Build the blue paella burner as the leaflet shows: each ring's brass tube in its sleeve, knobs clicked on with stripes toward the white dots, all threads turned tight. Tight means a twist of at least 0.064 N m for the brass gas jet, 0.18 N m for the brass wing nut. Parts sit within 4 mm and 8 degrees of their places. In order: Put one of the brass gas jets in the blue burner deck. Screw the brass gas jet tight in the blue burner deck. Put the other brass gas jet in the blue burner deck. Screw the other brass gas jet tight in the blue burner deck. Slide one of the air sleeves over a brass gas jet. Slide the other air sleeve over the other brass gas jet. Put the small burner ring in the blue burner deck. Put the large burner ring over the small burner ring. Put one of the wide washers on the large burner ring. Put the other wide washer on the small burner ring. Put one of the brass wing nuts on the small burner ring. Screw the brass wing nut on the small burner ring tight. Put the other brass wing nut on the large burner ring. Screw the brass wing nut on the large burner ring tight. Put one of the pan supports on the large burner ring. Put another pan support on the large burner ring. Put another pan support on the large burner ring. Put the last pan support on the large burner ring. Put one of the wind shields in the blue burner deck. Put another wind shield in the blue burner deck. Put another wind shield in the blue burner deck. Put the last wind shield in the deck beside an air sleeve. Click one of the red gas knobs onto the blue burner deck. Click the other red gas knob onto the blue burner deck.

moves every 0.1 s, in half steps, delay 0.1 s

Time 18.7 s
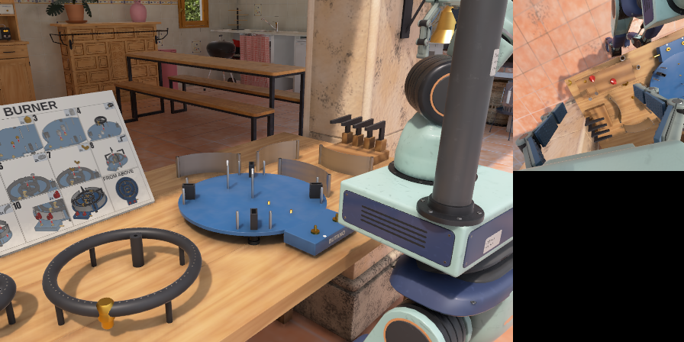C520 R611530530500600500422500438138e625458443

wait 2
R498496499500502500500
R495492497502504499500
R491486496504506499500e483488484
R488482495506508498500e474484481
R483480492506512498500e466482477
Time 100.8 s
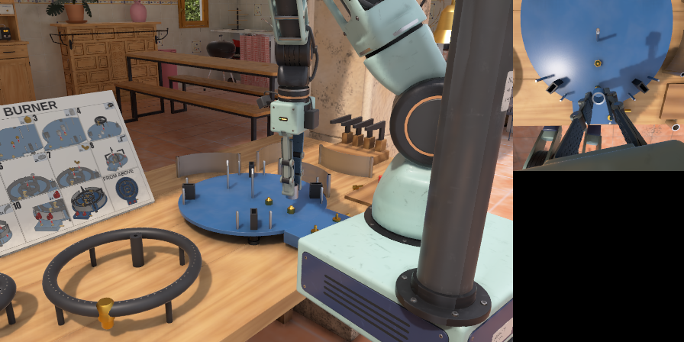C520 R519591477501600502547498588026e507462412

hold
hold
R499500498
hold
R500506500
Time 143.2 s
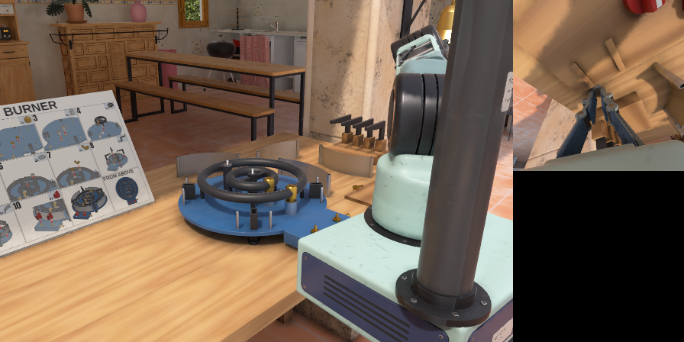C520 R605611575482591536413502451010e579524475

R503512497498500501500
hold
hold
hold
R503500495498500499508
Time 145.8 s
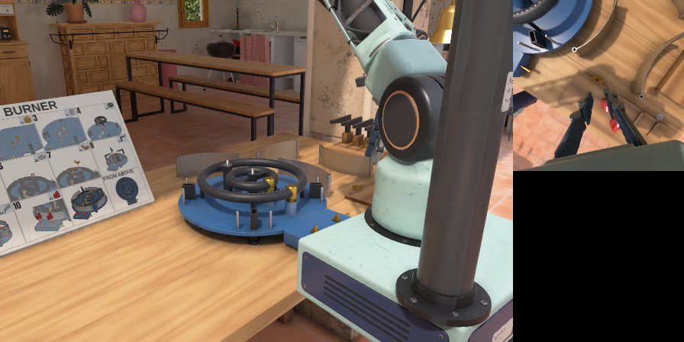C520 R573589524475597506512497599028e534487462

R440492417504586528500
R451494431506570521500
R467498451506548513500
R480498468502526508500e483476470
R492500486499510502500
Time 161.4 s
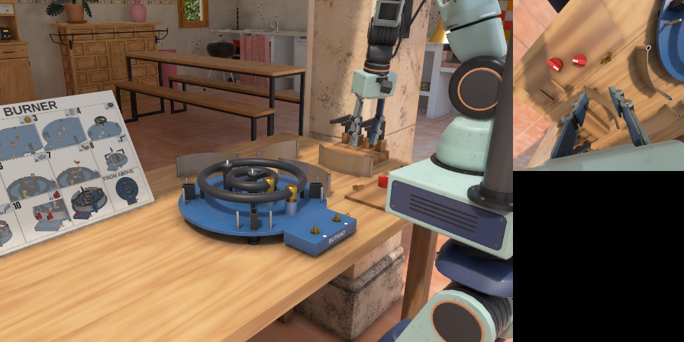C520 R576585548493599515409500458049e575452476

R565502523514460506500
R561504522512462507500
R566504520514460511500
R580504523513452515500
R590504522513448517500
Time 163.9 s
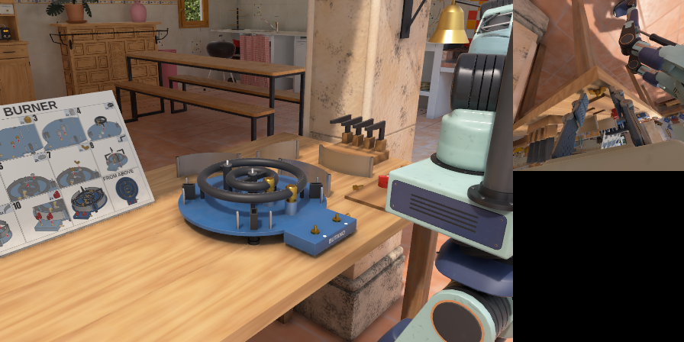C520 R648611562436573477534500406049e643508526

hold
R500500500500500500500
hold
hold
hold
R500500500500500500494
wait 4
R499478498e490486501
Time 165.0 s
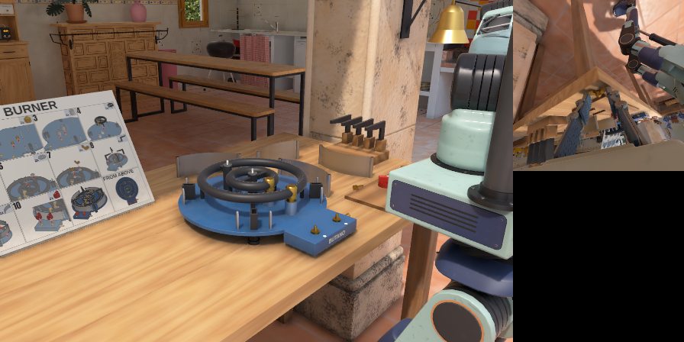C520 R648611562436573476534500406035e643509527

R494454495
R478426483
R459412466499498498500
R433422449504492491500
R411440437507486481500
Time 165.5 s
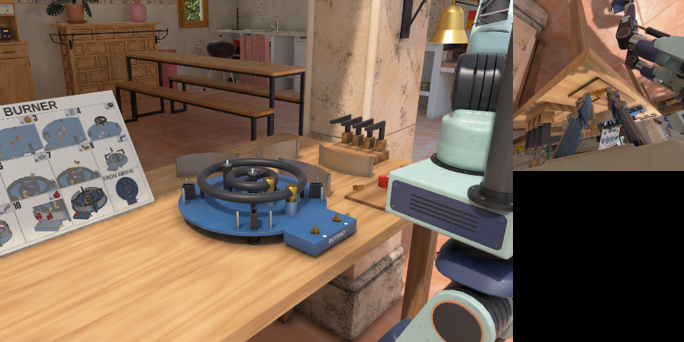C520 R641595556437574477534500406035e633487521

R400458429509482474500e391378442
R395472426511478472500
R393484427512476469500
R391490428514476469500
R390490430518476468500
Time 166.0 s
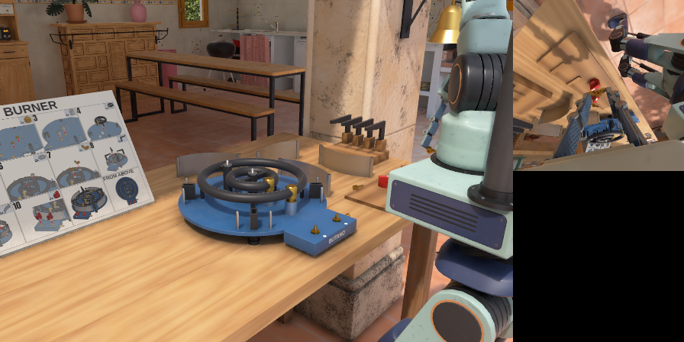C520 R617586539459588478548501413035e611462504

R389490433520474469500
R387490435522474469500
R386492439525474470500
R384492446527474471500
R383490449528474473500
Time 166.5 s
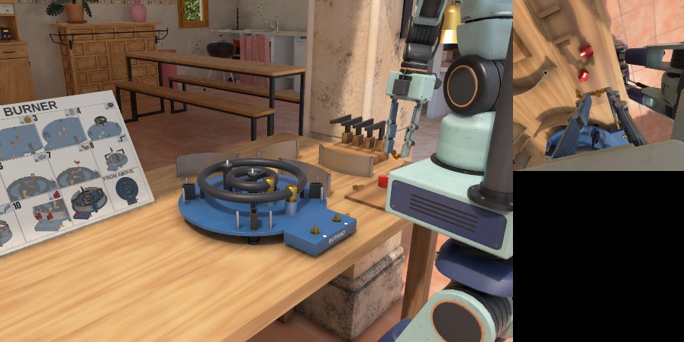C520 R586584521491599492568501427035e596446471

R380490452529474473500
R378490454530474475500
R378490461531476478500
R377492463532476480500
R375492466534476482500
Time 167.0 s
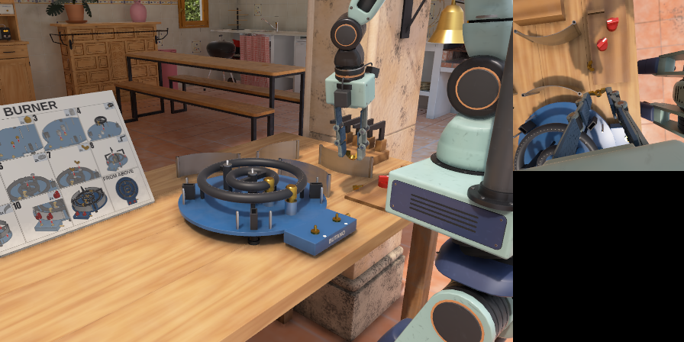C520 R553581508514597522584500446035e588445460

R375492470535476484500
R375490470533476486500
R372492469532476489500
R375494470531478491500e398550472
R381498472529480492500e404556464
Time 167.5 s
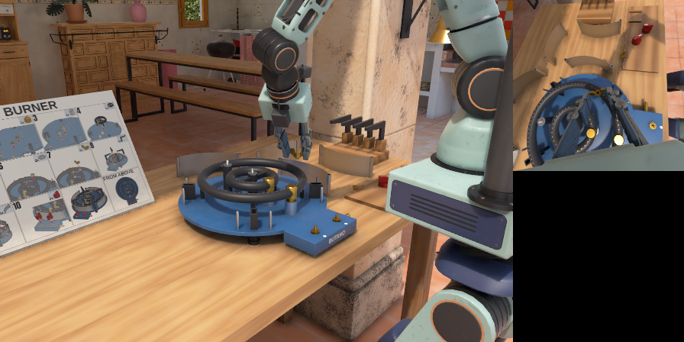C520 R515578497519580557595500468035e555457458

R403504474522486496500
R429510479514490498500
R464516490
R489520499
R501514502
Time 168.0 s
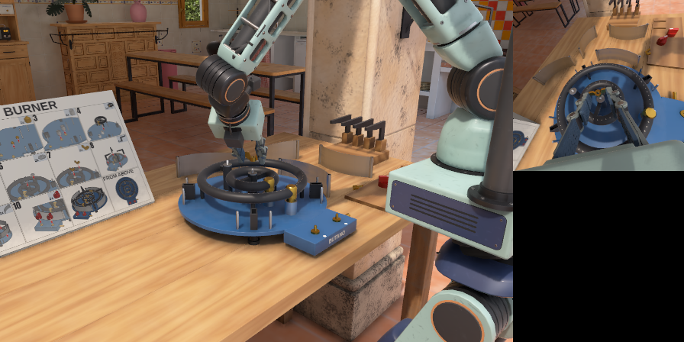C520 R495581492516569570597500477035e541467452

R501504502500500500500
hold
hold
R502506501494500502500
R502512501490500503500
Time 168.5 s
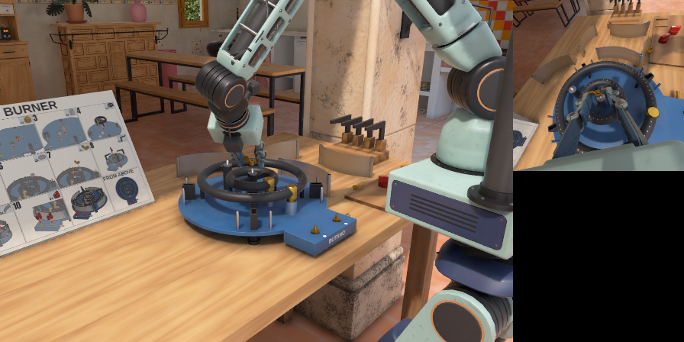C520 R495582492516570570597500477035e541467453

R501516502
R500516500
hold
hold
R500500500498500501500
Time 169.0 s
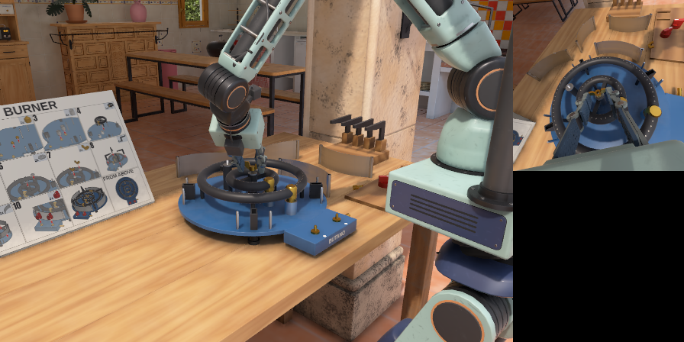C520 R496585492515572567597501477035e541467454

hold
hold
R500504500
R500508500500500500511
hold
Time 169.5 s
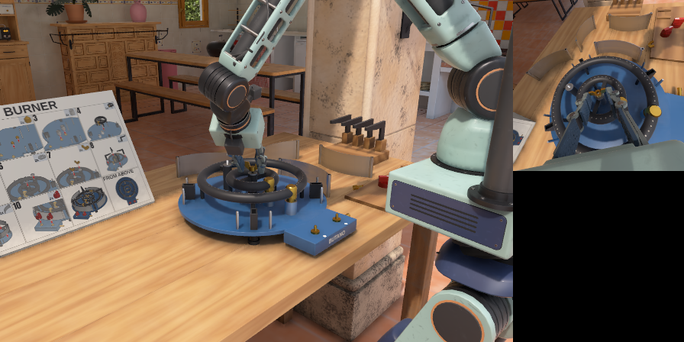C520 R496586492515573567597501477035e541467454

hold
R500500500
R499496498
R500478500
R500462500498502501500
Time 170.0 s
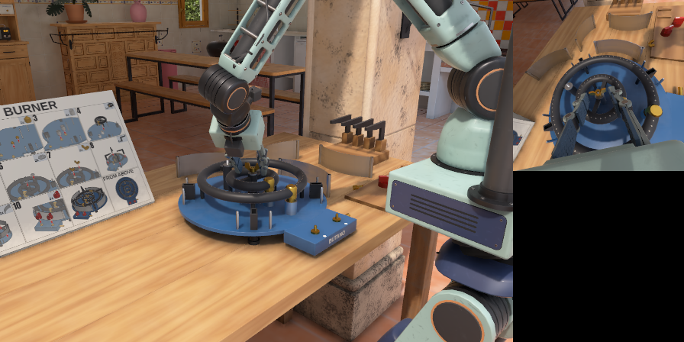C520 R495586492515573567597500477046e542466454

R501466498488514503500
R501480498476528509460
R500492500459546518460
R501498498448562528460
R498502494445568539462
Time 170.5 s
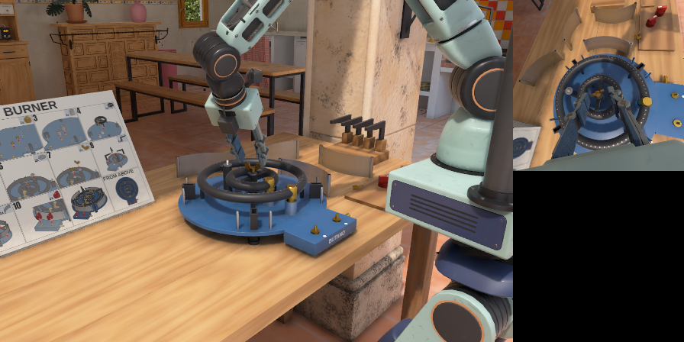C520 R496579492521585549591502458037e547462460

R496506493448568544500
R496506495462556540500
R496506499475540530500
R498516499486522517500
R499524502
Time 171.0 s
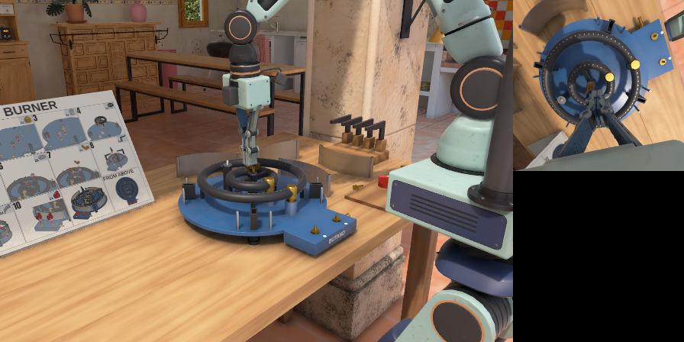C520 R495581491502600503555502417000e561456473

R489518514
R481506528
R480502537
R482500539
R502500537
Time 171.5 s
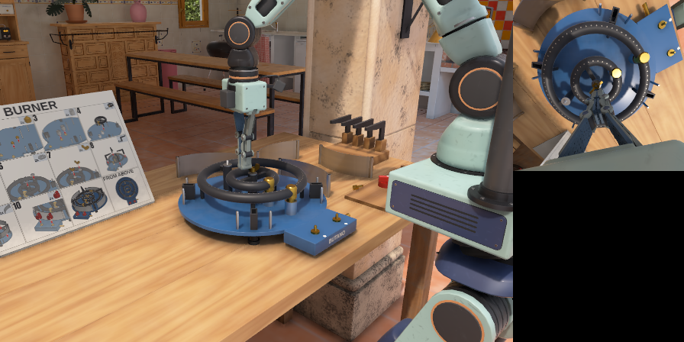C520 R491584497500600501553501415000e558460478

R523500529
R536500523
R542500517
R538500495
R528500473
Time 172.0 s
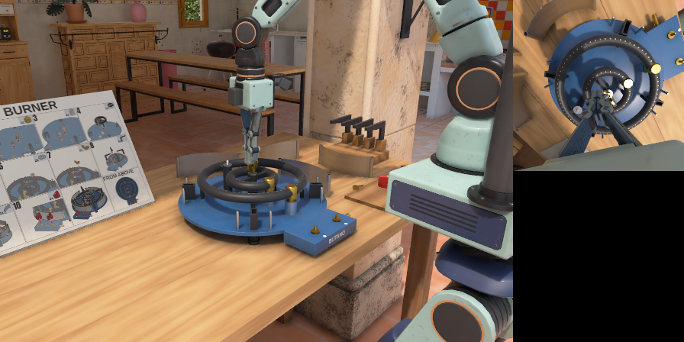C520 R498584503499600501553501415000e563458479

R522500462
R521502458
R499500463
R476500469
R464500475
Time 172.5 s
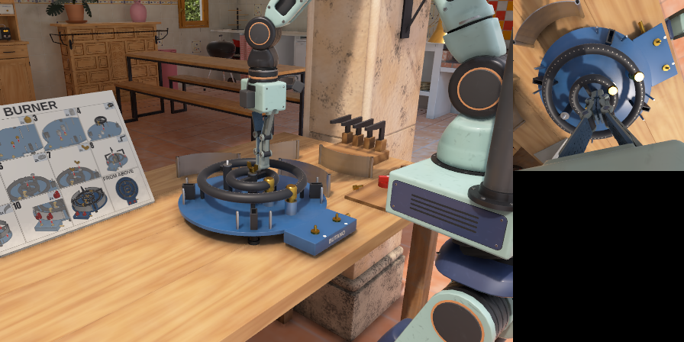C520 R502584494500600501553501415000e564456475

R457500481
R464502504
R470502525
R475500536
R479500544
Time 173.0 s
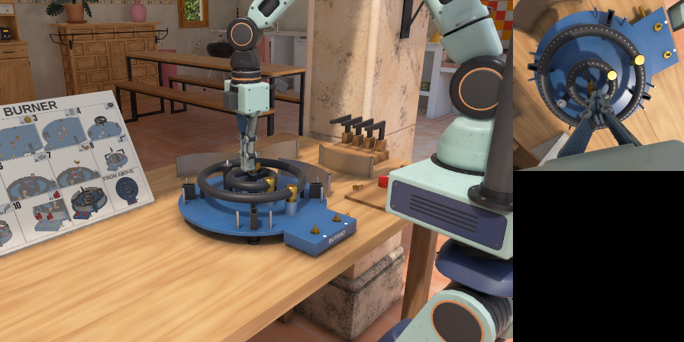C520 R494584493501600501553500415000e559459476

R503500539
R524500531
R536500523
R542500517
R538500495
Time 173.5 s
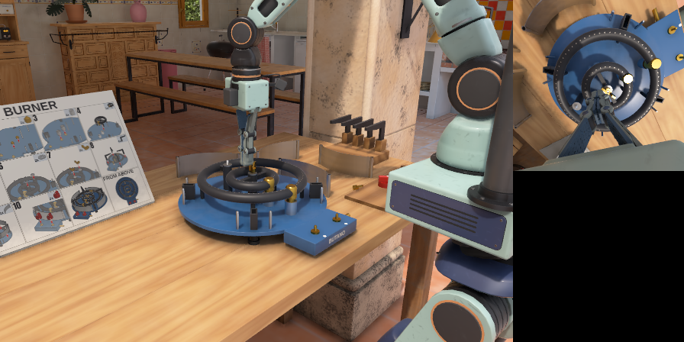C520 R496584503500600501553501415000e562458480

R528500473
R522500462
R524502460
R513500473
hold
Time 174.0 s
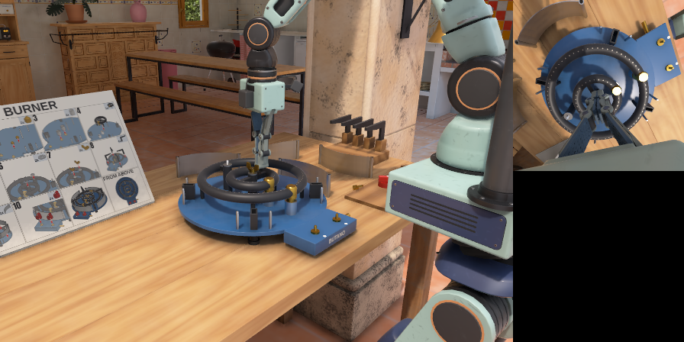C520 R503584497500600501553501415000e565455476

hold
hold
R486500487
R472500477
R461500474
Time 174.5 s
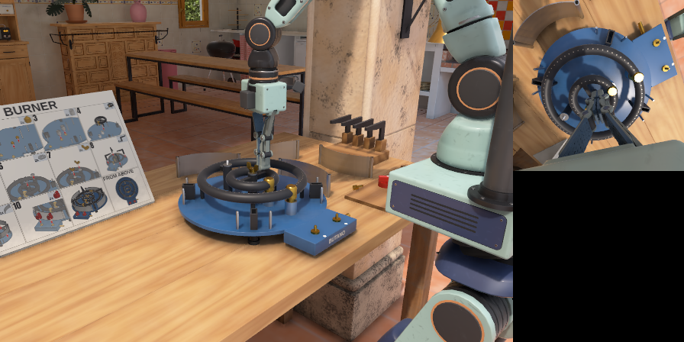C520 R502585494500600501553501415000e564456475

R457500481
R464500504
R472500525
R475500536
R479500544
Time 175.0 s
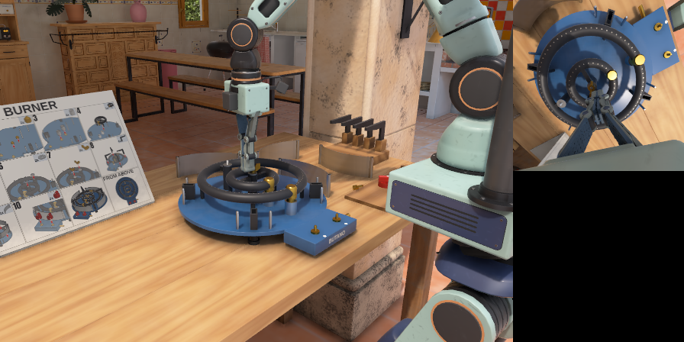C520 R493584494500600501553500415000e558460477

R503500539
R525500530
R536500523
R540500517
R536500496
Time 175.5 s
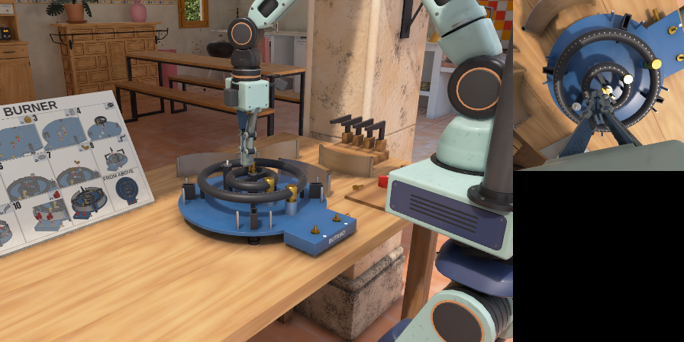C520 R496585502500600501553501415000e562459480

R529500473
R525502464
R521502458
R499500461
R476500467
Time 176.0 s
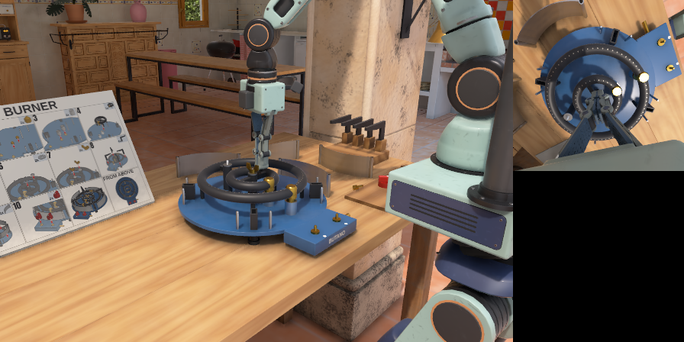C520 R503585497499600501553501415000e565456476

R464502475
R457500481
R464500504
R472500527
R476500538
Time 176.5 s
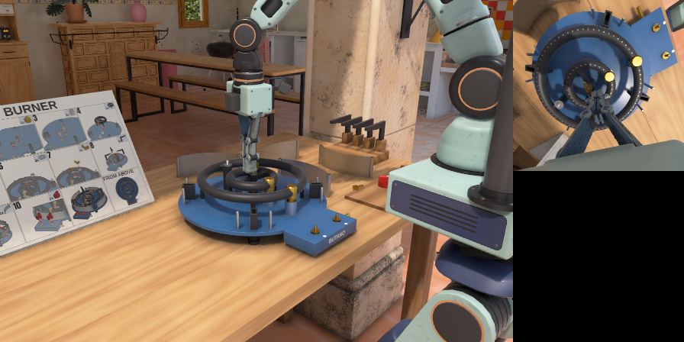C520 R495585491500600501553501415000e560458476

R479500542
R502500537
R525500530
R536500525
R540500517
